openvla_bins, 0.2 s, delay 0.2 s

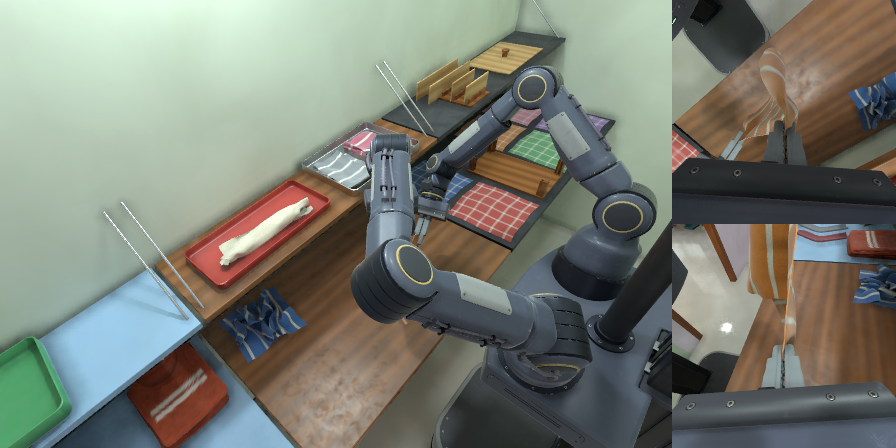R 238 46 1078, -32 95 -6, -87 -27 40, 2. L 129 19 882, 10 72 69, -99 12 2, 2. Base. Camera 1013, -10 -72 -69

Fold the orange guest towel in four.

134 113 129 146 138 121 0 125 134 134 128 127 127 0 128 128 128
